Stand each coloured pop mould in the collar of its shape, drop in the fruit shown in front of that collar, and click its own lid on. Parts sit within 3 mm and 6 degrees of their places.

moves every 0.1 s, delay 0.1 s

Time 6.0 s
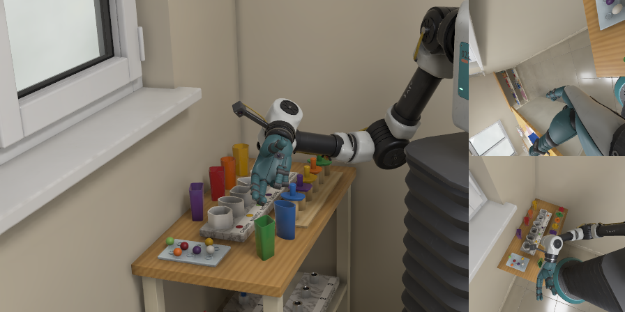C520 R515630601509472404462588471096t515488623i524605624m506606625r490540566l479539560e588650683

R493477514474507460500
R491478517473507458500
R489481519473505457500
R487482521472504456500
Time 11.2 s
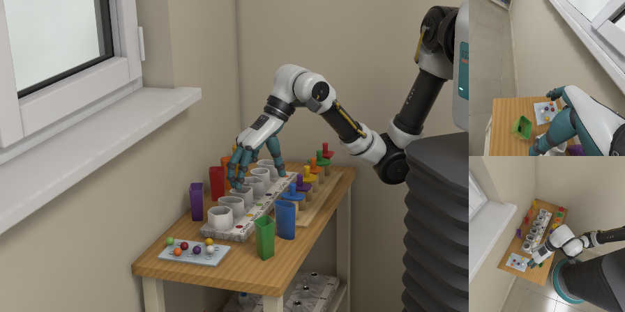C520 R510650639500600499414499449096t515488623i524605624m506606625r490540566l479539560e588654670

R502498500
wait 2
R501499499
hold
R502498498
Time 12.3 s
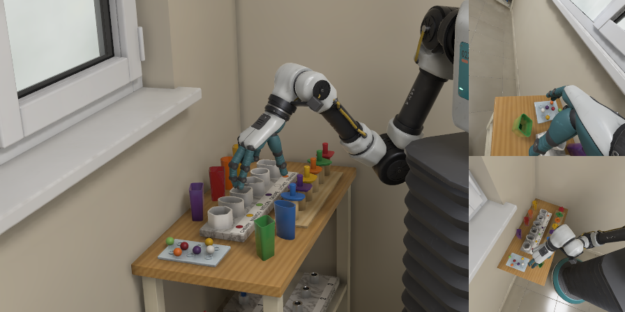C520 R511650639500600500414500449096t515488623i524605624m506606625r490540566l479539560e587654669

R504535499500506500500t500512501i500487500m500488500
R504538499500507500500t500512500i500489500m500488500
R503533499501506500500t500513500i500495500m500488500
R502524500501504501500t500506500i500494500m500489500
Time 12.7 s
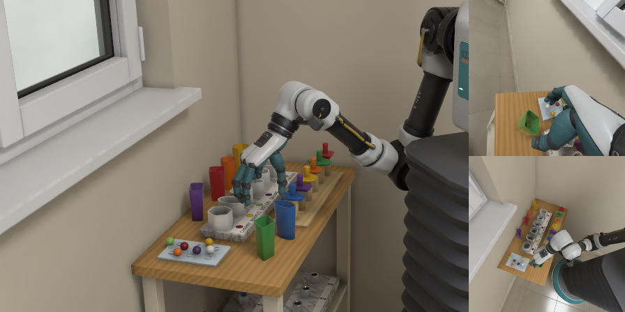C520 R512662639501600499411500454075t515501624i524589625m506593625r490540566l479539560e597657665

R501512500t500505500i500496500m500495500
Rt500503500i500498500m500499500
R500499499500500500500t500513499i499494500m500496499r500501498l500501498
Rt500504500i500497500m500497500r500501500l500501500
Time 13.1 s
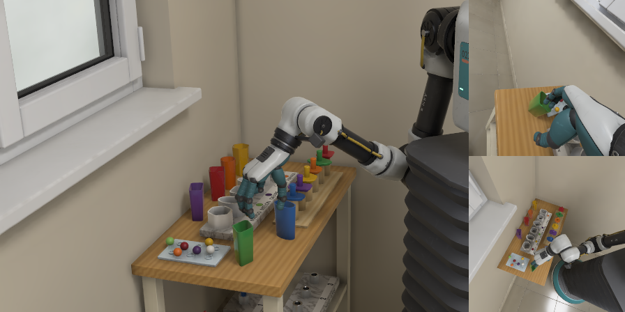C520 R512669639500600500409500458058t515510624i524583625m506583625r490540566l479539560e601658663

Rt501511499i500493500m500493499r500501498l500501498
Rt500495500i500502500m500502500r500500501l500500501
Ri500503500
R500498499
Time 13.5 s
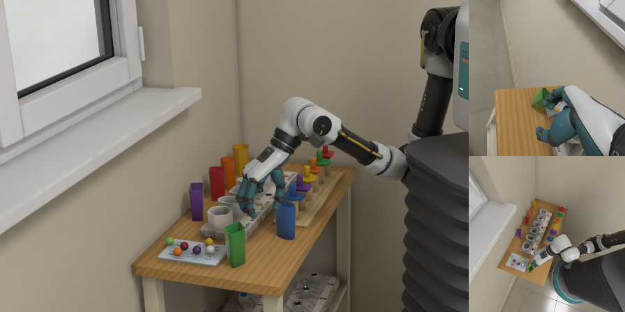C520 R512669639500600500409500458044t516519624i524578625m506578625r490541565l478540558e601658663

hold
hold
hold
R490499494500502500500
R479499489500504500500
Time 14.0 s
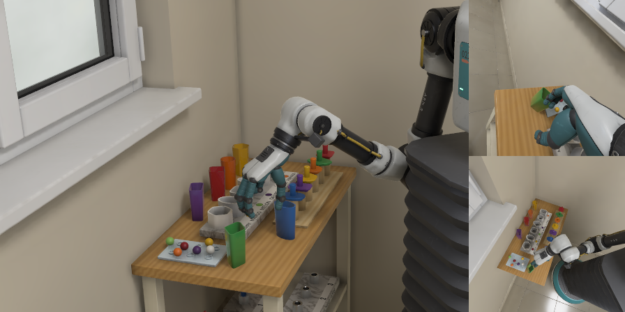C520 R512669639500600500409500458055t515512624i524582625m506582625r490540566l478539560e601658663

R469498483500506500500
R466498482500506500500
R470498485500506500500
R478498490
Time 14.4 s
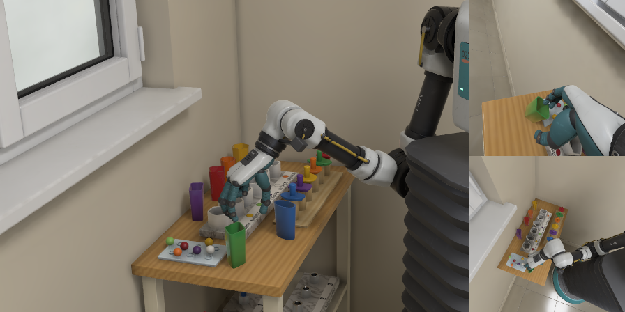C520 R501669634500600500407500464055t515512624i524582625m506582625r490540566l478539560e592657652

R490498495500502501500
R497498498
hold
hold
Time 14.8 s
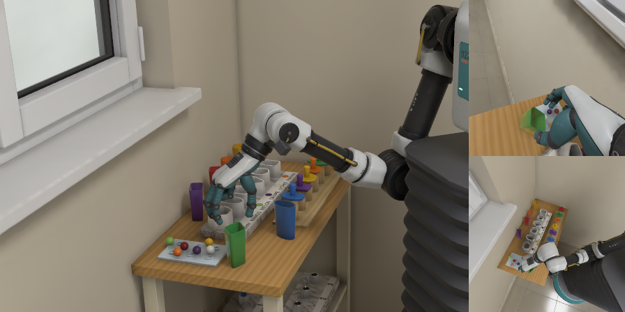C520 R495669632500600500405500467055t515512624i524582625m506582625r490540566l478539560e588655648

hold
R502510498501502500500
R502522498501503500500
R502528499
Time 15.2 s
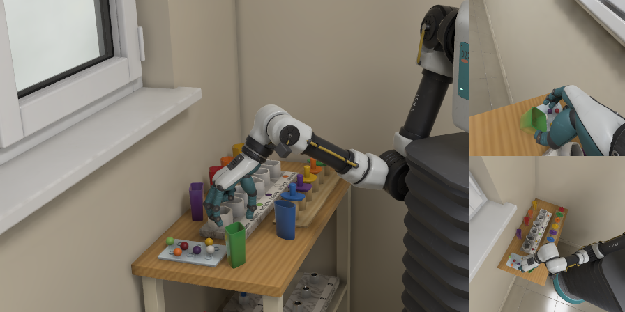C520 R495671631500600500405500469055t515512624i524582625m506582625r490540566l478539560e588656648

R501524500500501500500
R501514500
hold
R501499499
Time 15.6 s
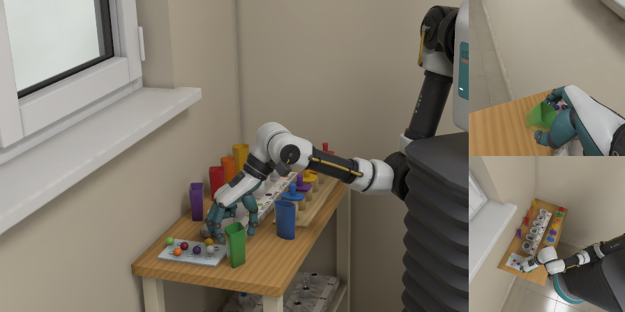C520 R495680631500600500405500470055t515512624i524582625m506582625r490540566l478539560e592657648

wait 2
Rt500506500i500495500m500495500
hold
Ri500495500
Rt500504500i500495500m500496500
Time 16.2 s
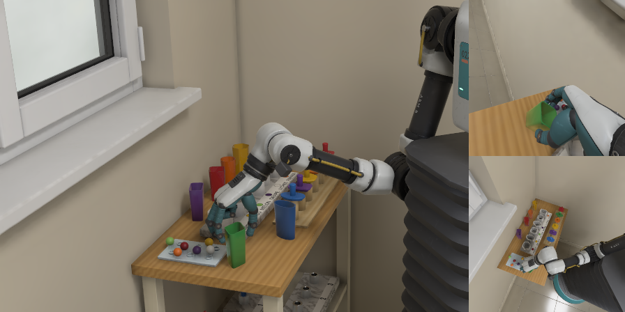C520 R495680631500600500405500470048t515516624i524579625m506579625r490540566l478539560e592657647

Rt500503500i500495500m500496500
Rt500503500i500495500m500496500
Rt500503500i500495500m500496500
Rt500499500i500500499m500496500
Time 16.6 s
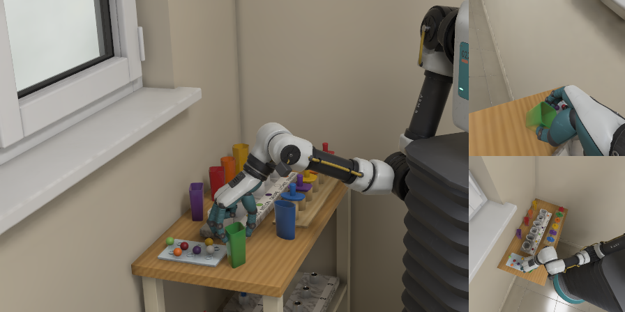C520 R495680631500600500405500470040t515519624i524573626m506574625r490540566l478539560e592657647

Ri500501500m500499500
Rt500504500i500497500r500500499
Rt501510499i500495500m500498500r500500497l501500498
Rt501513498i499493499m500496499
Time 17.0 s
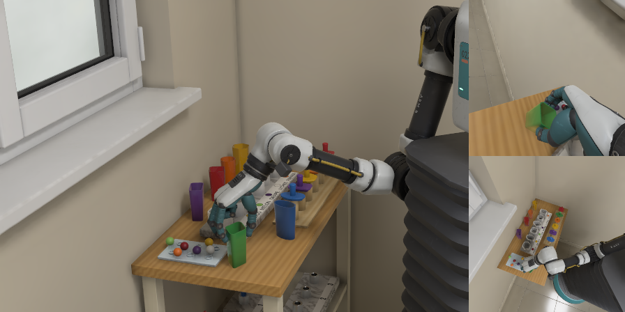C520 R495680631500600500405500470040t515518624i524573625m506573625r490540566l478539560e592657647

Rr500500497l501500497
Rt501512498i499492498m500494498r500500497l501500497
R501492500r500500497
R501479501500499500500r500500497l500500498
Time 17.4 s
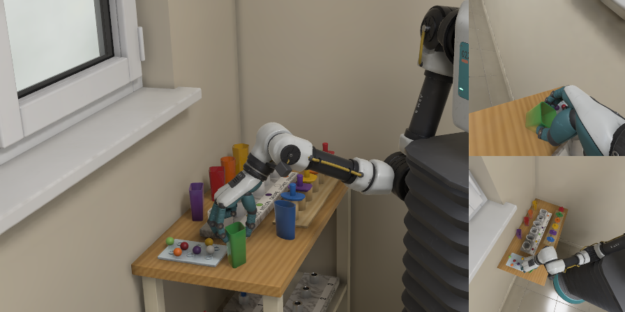C520 R495680631500600500405500470037t515521624i523572626m506573625r490540562l479539557e592657647

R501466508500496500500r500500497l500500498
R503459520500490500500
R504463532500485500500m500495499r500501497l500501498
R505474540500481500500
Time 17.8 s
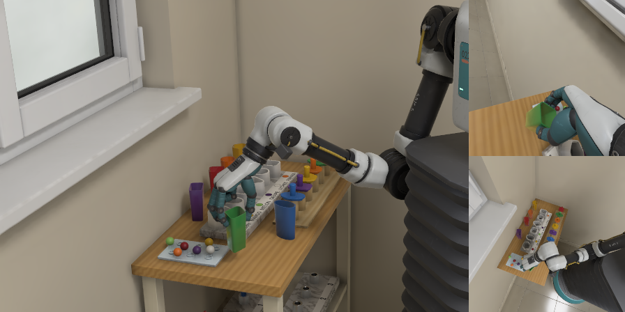C520 R496669635500600500406500465037t515520624i524571625m506572625r490540559l479540554e588656653

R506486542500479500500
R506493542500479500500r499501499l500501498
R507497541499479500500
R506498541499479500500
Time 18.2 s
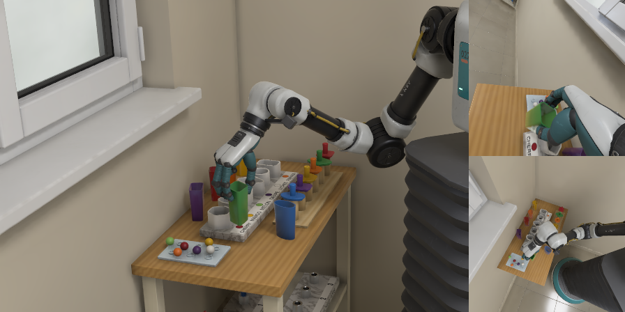C520 R497663651500600501419500441037t515520624i524571625m506572625r490541557l479541552e585646688

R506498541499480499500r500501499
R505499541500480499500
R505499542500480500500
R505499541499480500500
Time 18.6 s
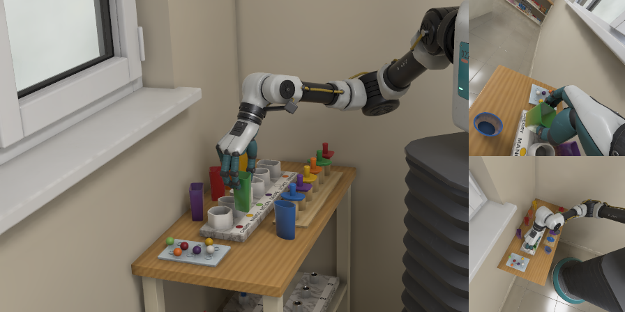C520 R500662668500600501439501420037t515520624i524571625m506572625r490542556l478541551e587624716

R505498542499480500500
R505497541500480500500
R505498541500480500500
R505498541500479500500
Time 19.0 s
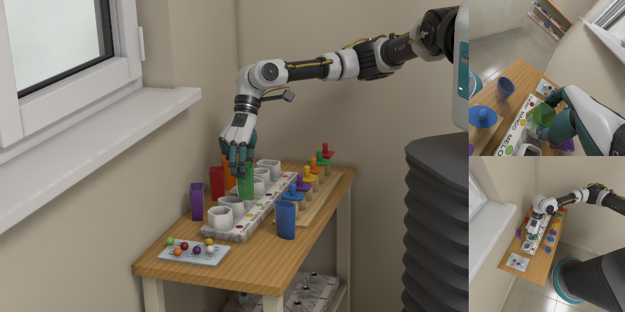C520 R502662685500600500464500407037t515520624i524571625m506572625r490542556l478541551e585606725

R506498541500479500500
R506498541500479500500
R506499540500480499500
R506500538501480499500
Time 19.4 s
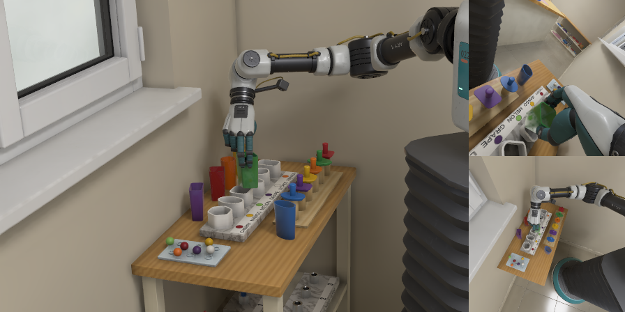C520 R503662702499600500491500400037t515520624i524571625m506572625r490542556l478541551e581606723

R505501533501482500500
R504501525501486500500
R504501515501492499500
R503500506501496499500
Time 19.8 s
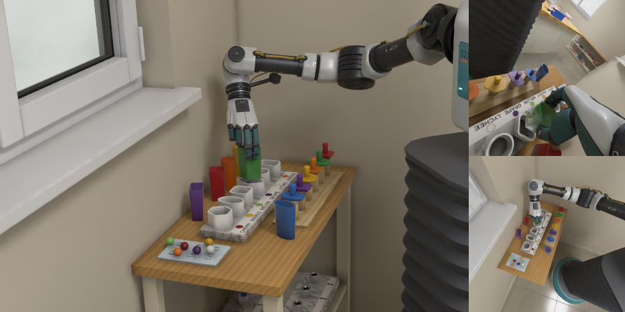C520 R505663716499600499515499401037t515520624i524571625m506572625r490542556l478541551e574611717

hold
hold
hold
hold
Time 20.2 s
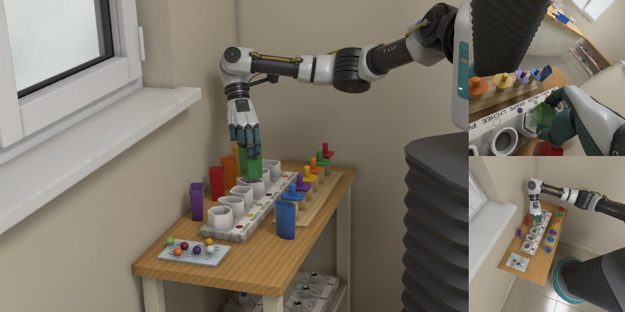C520 R505663718500600500519500402037t515520624i524571625m506572625r490542556l478541551e572611715

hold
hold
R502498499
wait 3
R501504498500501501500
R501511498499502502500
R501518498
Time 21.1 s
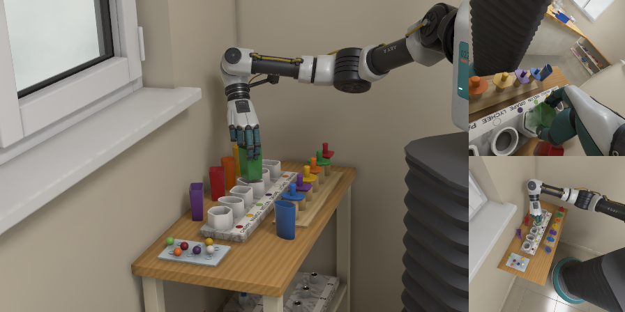C520 R505665718500600500518500402037t515520624i524571625m506572625r490542556l478541551e572612716

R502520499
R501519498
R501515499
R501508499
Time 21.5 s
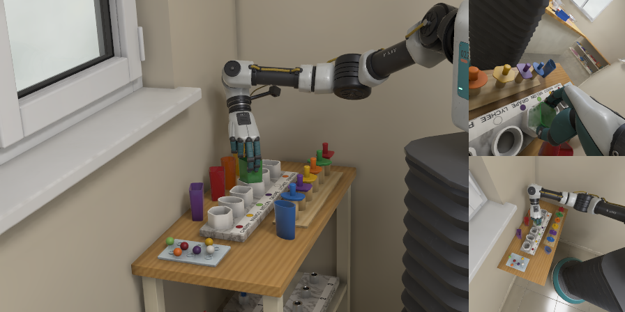C520 R505673718499600499517499401037t515520624i524571625m506572625r490542556l478541551e571615713

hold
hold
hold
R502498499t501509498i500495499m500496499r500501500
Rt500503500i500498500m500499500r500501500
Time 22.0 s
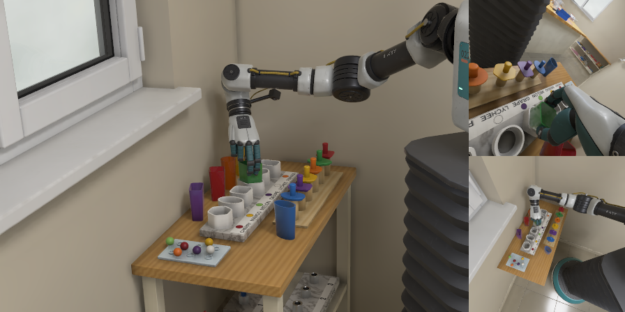C520 R505674718499600499517499401037t515520624i524571625m506572625r490542556l478541551e571616712

R502497499t500499500i500501500m500501500r500499500
R502495499t500497500i500503500m500503500r500499500
R502487499t500495500i500505500m500505500
R501478498t500495500i500507500m500506500r500499504l500500503
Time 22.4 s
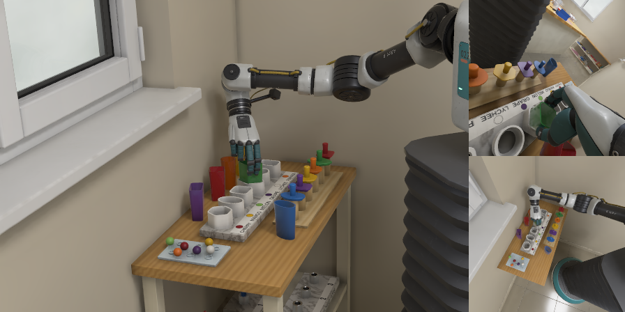C520 R505674718499600499517499401040t515518624i524573625m506574625r490542556l478541551e571616712

R501471495t500497500i500505500m500504500l500499503
R501470489r500499507l501498506
R500469475l500499504
R499470462r500500504l500500503
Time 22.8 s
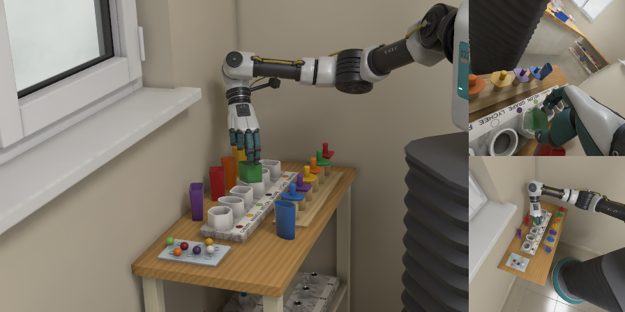C520 R505665716499600499517500401050t515514624i524579625m506579625r490541560l478540554e573612716

R499471453r500500502l500500502
R498472451r500500502
R498472452
R498475455l500500501
